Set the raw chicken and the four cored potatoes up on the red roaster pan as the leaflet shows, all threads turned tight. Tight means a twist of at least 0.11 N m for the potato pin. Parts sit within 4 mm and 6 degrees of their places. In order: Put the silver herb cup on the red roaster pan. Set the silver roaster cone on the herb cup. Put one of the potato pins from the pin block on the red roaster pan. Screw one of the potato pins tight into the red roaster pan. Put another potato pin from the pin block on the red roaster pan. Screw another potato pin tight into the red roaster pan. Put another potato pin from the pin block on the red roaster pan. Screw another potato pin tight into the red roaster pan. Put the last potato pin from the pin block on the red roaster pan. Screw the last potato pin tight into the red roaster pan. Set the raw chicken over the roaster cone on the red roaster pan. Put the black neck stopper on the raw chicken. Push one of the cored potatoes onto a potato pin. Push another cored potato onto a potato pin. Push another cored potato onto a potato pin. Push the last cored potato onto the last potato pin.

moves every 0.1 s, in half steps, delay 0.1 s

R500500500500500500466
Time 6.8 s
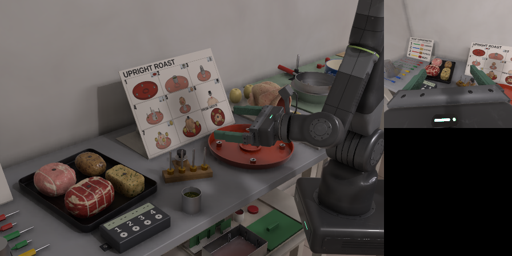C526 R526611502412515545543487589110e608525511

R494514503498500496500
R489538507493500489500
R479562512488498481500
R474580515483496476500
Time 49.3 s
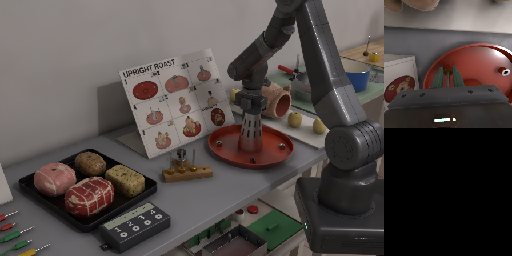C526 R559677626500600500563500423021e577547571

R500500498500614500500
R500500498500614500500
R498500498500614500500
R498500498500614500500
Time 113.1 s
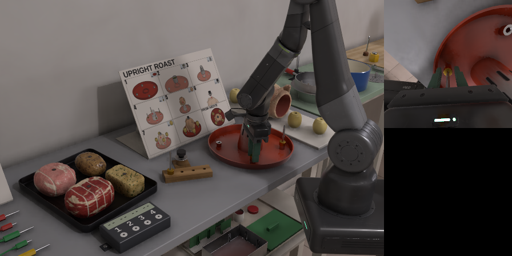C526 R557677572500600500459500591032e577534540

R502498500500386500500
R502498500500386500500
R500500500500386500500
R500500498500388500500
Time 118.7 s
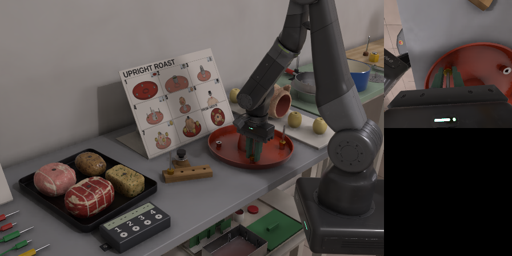C526 R556678572500600500440500580021e576534540

R502498500502614500500
R502498500500614500500
R502498500500614500500
R502498500500584500500
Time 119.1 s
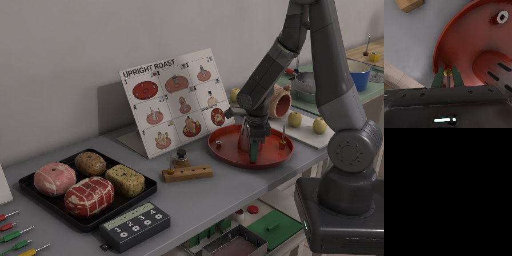C526 R556678572500600500520500598021e576534541

R502498500500540500500
hold
hold
R502498498500498500511
hold
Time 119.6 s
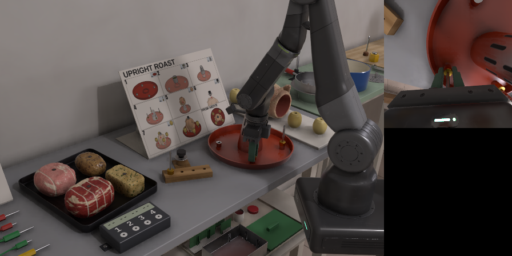C526 R556678572500600500537500593021e576534541

hold
hold
hold
R500500500500472500500
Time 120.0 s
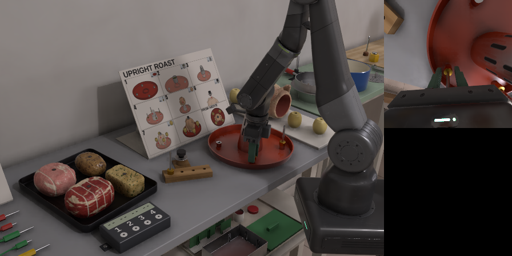C526 R557678572500600500536500593032e576534540

R500500500500426500500
R500500500500396500500
R502500498500386500500
R502498498500386500500
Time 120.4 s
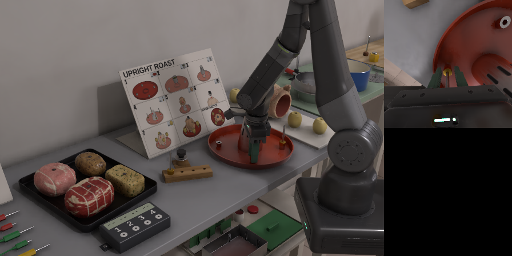C526 R556678572500600500470500596032e576534541

R502498498500386500500
R500500498500386500500
R500500500500386500500
R500498500500386500500
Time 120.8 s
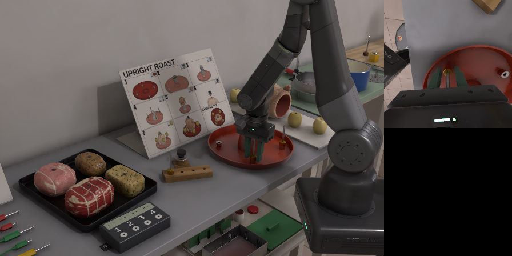C526 R556678572500600500409500541032e576534540

R502498500500386500500
R502500498500386500500
R500500498500386500500
R500500498500386500500
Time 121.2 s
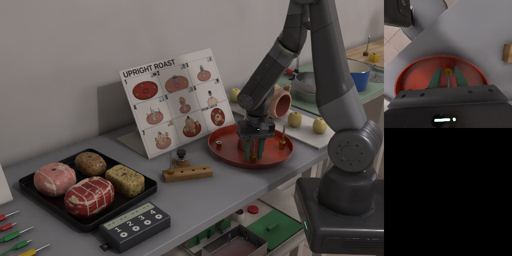C526 R556678572500600500409500459032e576534540

R500498500500386500500
R502498500500386500500
R502498498500386500500
R502500498500386500500
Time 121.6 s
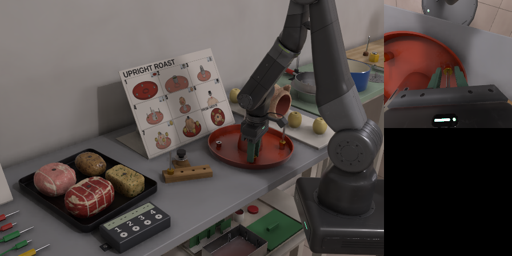C526 R556678572500600500470500404032e577534540

R500500498500386500500
R500500500500386500500
R500498500500386500500
R502498500500386500500
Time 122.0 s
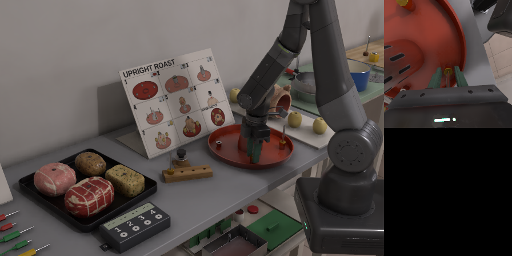C526 R556678572500600500552500415032e576534541

R502500498502386500500
R502500498502386500500
R500500498500386500500
R500498500500386500500
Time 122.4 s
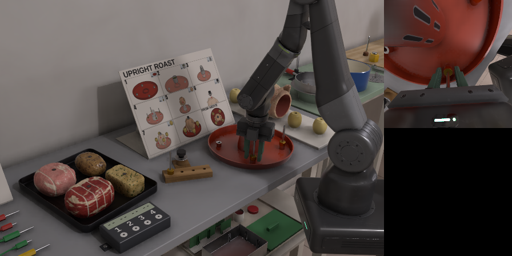C526 R556678572500600500598500482032e576534540

R500498500500386500500
R502500498500386500500
R502500498500388500500
R502500498500416500500
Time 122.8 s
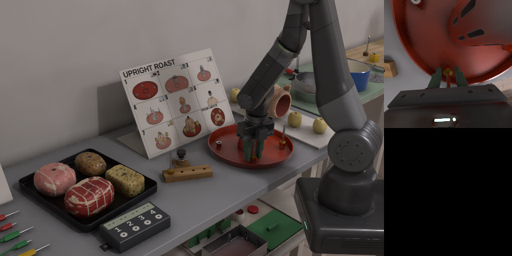C526 R557678572500600500579500562032e576534540

R500498500500460500500
hold
hold
R502500498500502500485
hold
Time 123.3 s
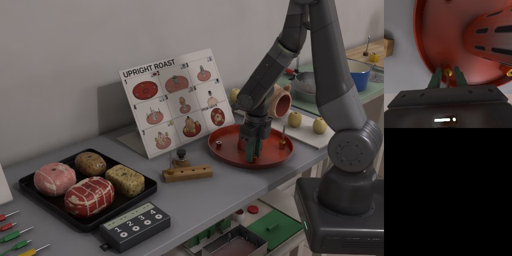C526 R556678572500600500567500574032e576534540

hold
hold
hold
R500498498500528500500
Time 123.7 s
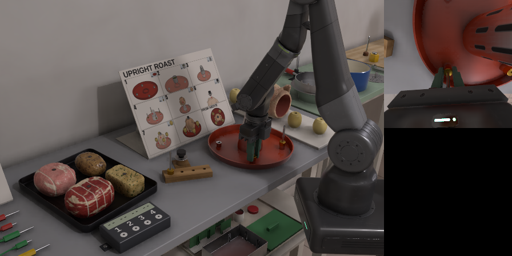C526 R557678572500600500567500574021e576534540

R500500498500574500500
R500500498500604500500
R500500498500614500500
R500500498500614500500
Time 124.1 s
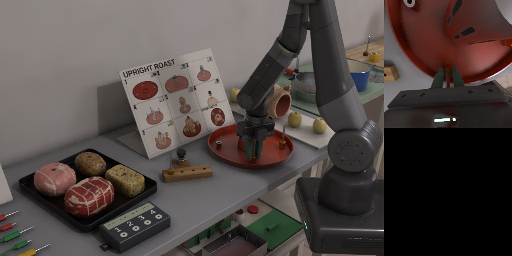C526 R557678572500600500599500517021e576534541

R500500498500614500500
R500500498500614500500
R500500498500614500500
R500500498500614500500
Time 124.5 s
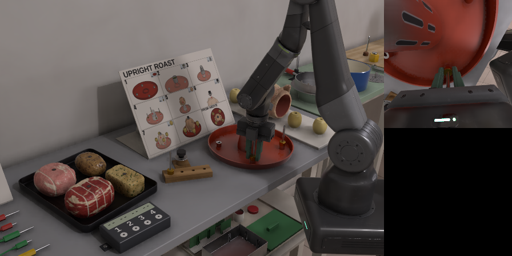C526 R557678572500600500578500437021e576534541

R500500498500614500500
R500500498500614500500
R500500498500614500500
R500500500500614500500
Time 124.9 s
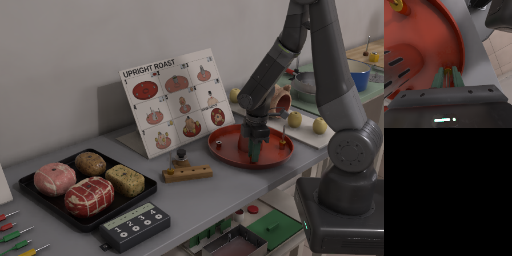C526 R557678572500600500505500400021e576534541

R500500500500614500500
R500500500500614500500
R500500500500614500500
R500500500500614500500
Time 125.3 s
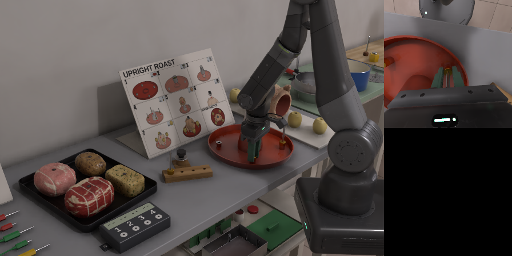C526 R557678572500600500428500430021e576534541

R500500500500614500500
R500500500500614500500
R500500500500614500500
R500500500500614500500
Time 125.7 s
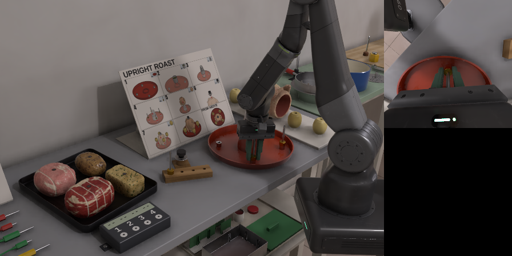C526 R557678572500600500400500507021e576534541

R500500500500614500500
R500500500500614500500
R500500500500614500500
R500500500500614500500
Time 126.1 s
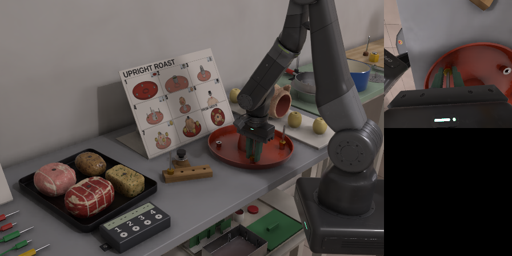C526 R557678572500600500439500580021e576534541

R500500500500614500500
R500500500500614500500
R500500500500614500500
R500500500500584500500
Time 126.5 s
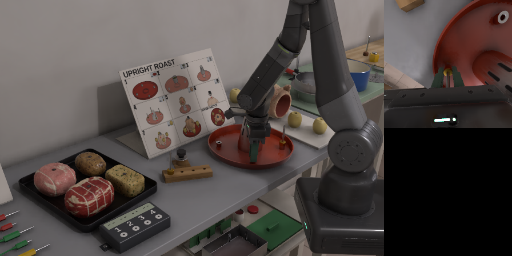C526 R556678572500600500519500598021e576534541

R500500500500538500500
R500498500500510500500
hold
R500498500500500500511
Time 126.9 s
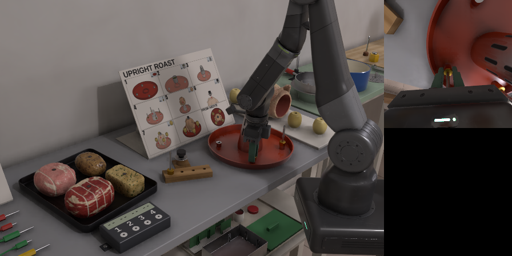C526 R556678572500600500536500593021e576534541

hold
hold
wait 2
R502500498
R502500498500498500500
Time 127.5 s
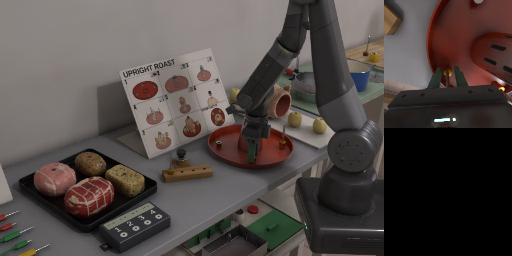C526 R556678572500600500536500593032e576534541

R502500498500470500500
R502500498500428500500
R502500498500400500500
R500498498500392500500
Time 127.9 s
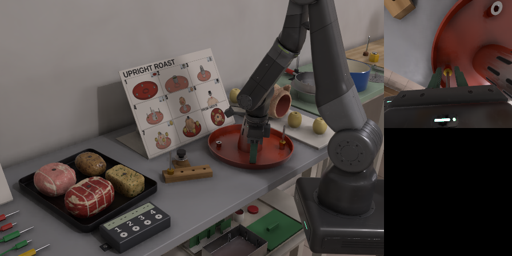C526 R557678572500600500492500600032e576534541

R500498500500392500500
R500500500500390500500
R502500500500390500500
R502498498500390500500
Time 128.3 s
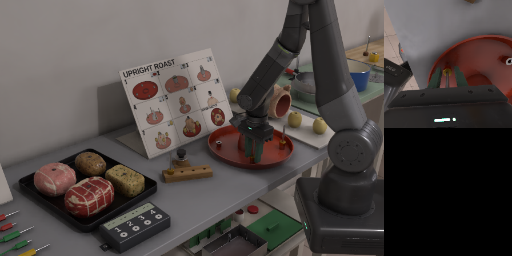C526 R556678572500600500422500563032e576534541

R502498498500392500500
R500500498500392500500
R500500500500418500500
R500500500500462500500
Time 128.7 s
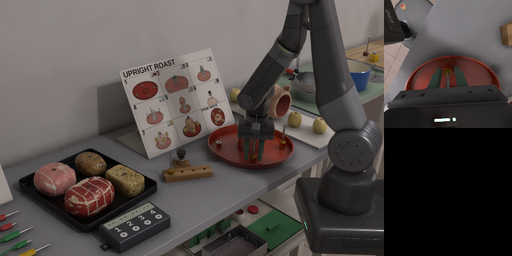C526 R556678572500600500400500495032e576534541

hold
R502498498
R502498498500500500478
hold
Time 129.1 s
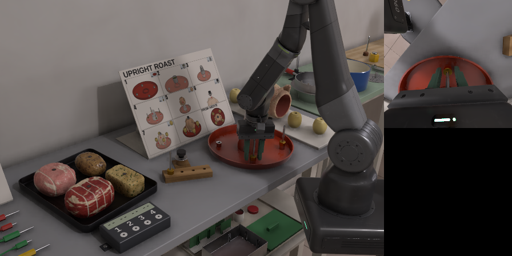C526 R556678572500600500400500491032e576534540

hold
hold
hold
hold
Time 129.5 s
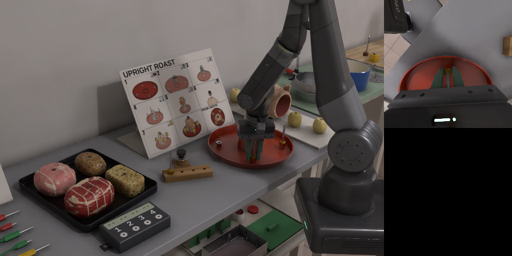C526 R557678572500600500400500491021e576534541

hold
R500500498500528500500
R500500498500572500500
R500500498500600500500
R500500498500608500500
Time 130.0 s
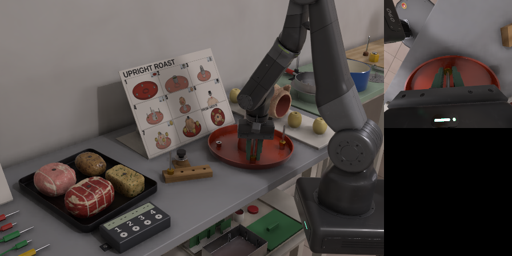C526 R557678572500600500403500525021e576534541

R500500498500610500500
R500500500500610500500
R500500500500610500500
R500500500500610500500
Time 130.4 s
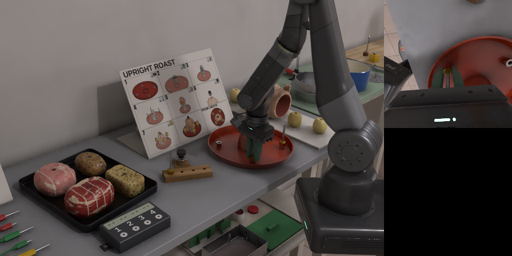C526 R557678572500600500451500587021e576534541

R500500500500610500500
R500500500500610500500
R500500500502584500500
R500500500502540500500
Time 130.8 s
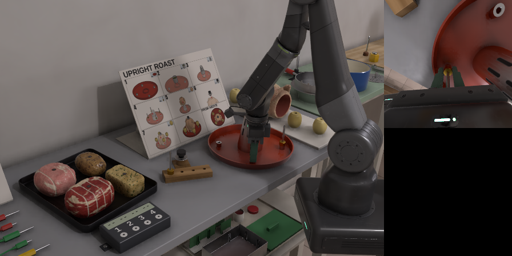C526 R556678572500600500526500596022e576534541

hold
hold
R502500498500502500515
hold
hold
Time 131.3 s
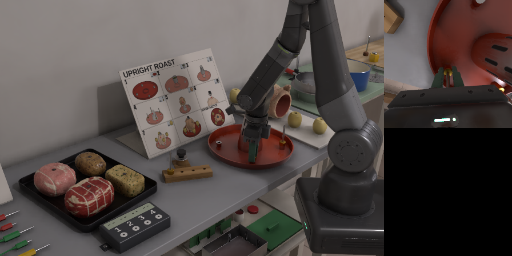C526 R556678572500600500535500594021e576534541

hold
R500492500500498500500
R500470500500492500500
R500446500500476500500
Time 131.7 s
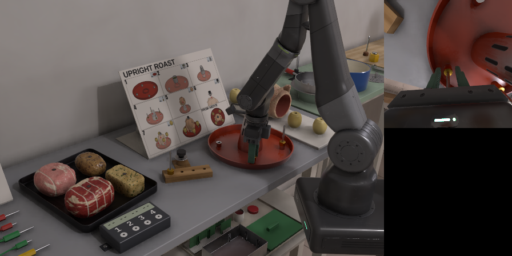C526 R556677572501600500534500594036e578533539

R502424498500444500500
R498412496500414500500
R483412492500402500500
R464424484500400500500
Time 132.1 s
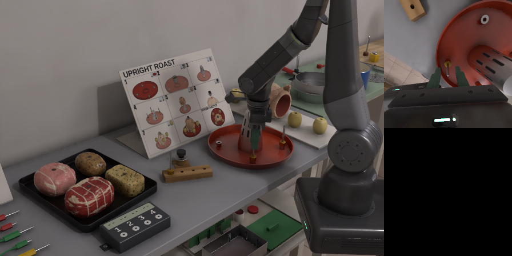C526 R556660571500600500488500599036e594527529

R437454477498398500500
R418484471498398500500
R410502468500398498500
R408504466500400500500
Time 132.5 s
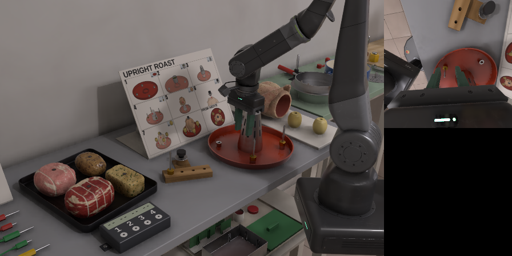C526 R542652566500600500423500564036e591528527

R410506466498400500500
R412506466498400500500
R410506466498398502500
R410504466500398502500
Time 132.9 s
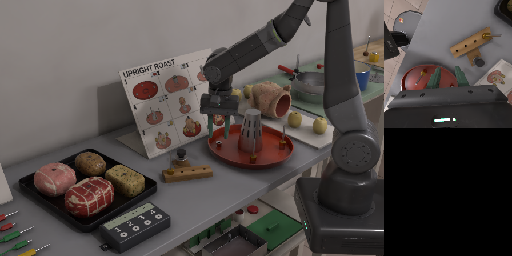C526 R522653559501600500400501494036e578531526

R412504466500400502500
R414504466498400500500
R416504469498398500500
R422504473500402502500
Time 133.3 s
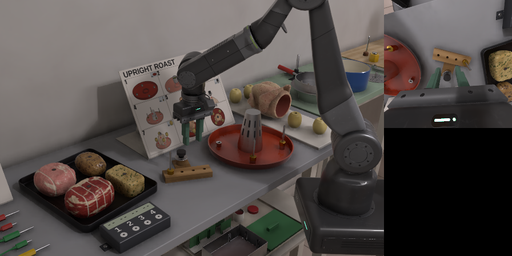C526 R503654552501600500431501427036e566536525

R443506476500414502500
R462506484500430500500
R483502494500460500500
hold
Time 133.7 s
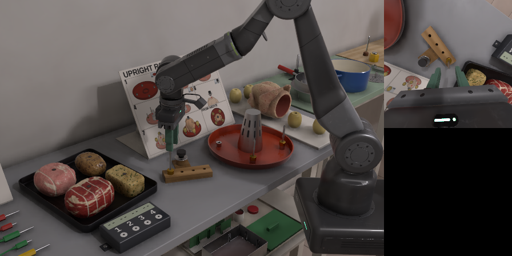C526 R491656548501600500483500401036e559540524

hold
hold
R502500498
hold
hold
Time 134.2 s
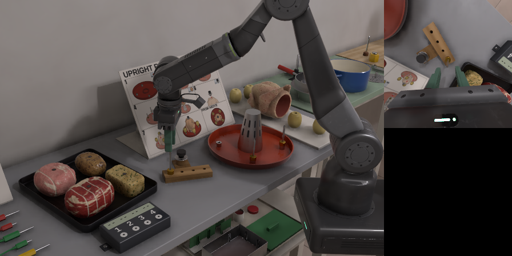C526 R491656548501600500485500401036e559540524

hold
R504516500500490500500
R504534500500480500500
R502550500498470502500
R502558500498464502500
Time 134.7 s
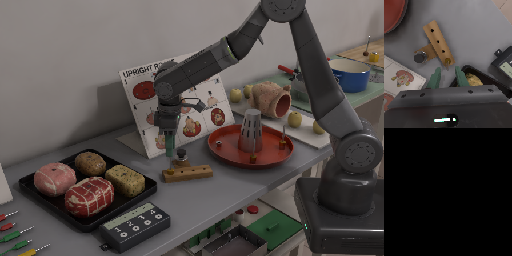C526 R491663548500600500498500400036e556542524

R502562502500462500500
R502560500500464500500
R502548500500472500500
R504534500500480502500
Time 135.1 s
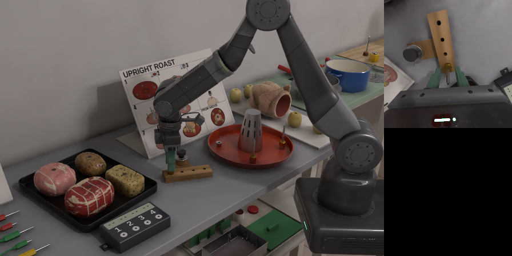C526 R491675548501600499523499403036e548547525

R504516500500490502500
R502504500
hold
hold
hold
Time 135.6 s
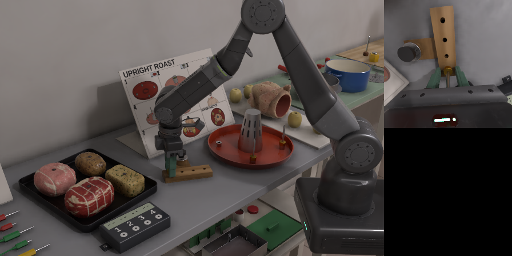C526 R491678548500600500528500404036e547548525

hold
hold
R502496500
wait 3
R502498500500498500478
hold
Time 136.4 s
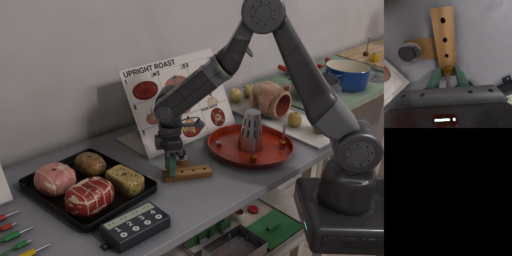C526 R491677548500600500528500404036e547548525

hold
hold
hold
hold
R502486500
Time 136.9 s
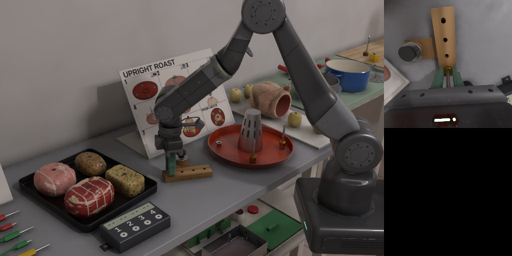C526 R491677548500600500528500404021e547548525

R502464500502500500504
R517452512502494500500
R542456533500480500500
R564470553498456500500
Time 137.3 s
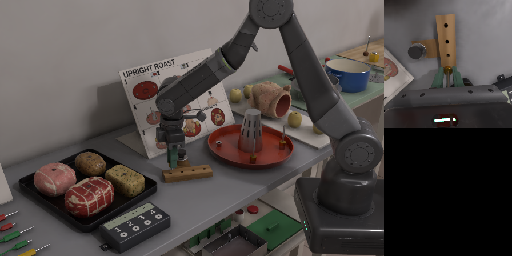C526 R495669552500600500535500406021e554543526

R575486562500432500500
R578498568502418500500
R575502572502412500500
R569502577500412498500
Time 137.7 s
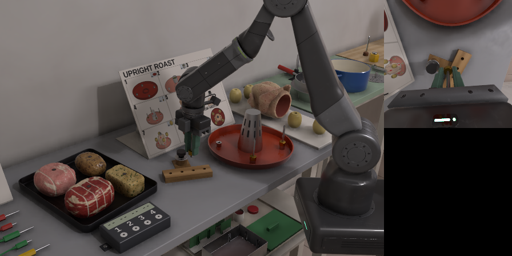C526 R511668566500600500580500440021e562539533

R564502583502412500500
R558502588502412500500
R551502591502412500500
R544502590500412500500
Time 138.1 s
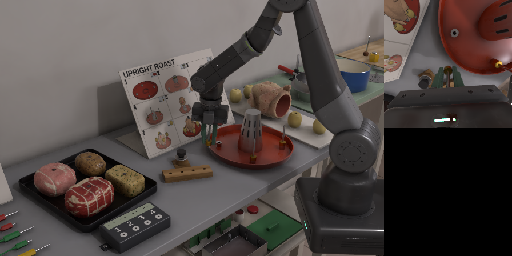C526 R523669585500600500600500500021e566539543

R540502584500412500500
R532506567502416500500
R521516542502424500500
R510518519502444500500
